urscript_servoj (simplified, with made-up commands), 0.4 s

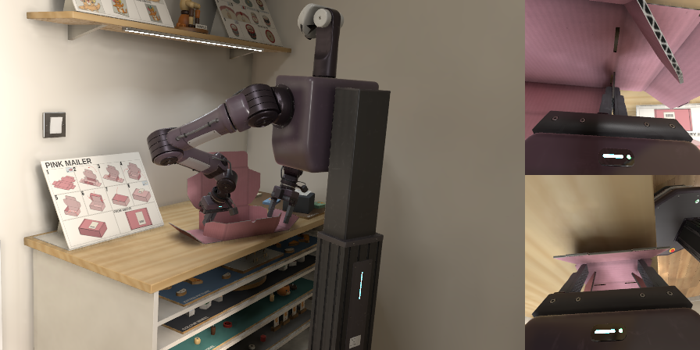R joints 71 51 -102 90 -53 3 35, 466 -203 31, -1 31 -95, -100 -3 0, 92. L joints 54 42 -90 106 -41 -58 128, 485 119 44, 54 2 -84, -3 100 0, 2. Torso joints 769. Base. Camera -1112 1118 569, 78 -60 -18, -60 -79 7
right: servoj([1.2468, 0.8977, -1.7738, 1.5724, -0.9242, 0.0598, 0.6051])
right: rq_move(43)
left: servoj([0.9411, 0.7374, -1.5718, 1.8479, -0.7236, -1.0073, 2.2352])
left: rq_move(249)
set_torso([0.769])
set_base([0.000, 0.000, 0.0000])

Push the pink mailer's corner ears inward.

right: servoj([1.2193, 0.7931, -1.7498, 1.5722, -0.9273, -0.0014, 0.6905])
right: rq_move(24)
left: servoj([0.9431, 0.7388, -1.5780, 1.8485, -0.7107, -1.0096, 2.2300])
left: rq_move(246)
set_base([0.000, 0.000, -0.0003])
